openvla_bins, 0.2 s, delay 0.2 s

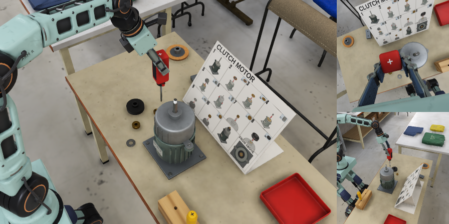R -27 -149 1062, 37 41 83, 45 70 -55, 41. Base. Camera 1130, 0 -62 -79

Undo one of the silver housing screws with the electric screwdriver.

128 129 130 128 127 126 51 128 128 128
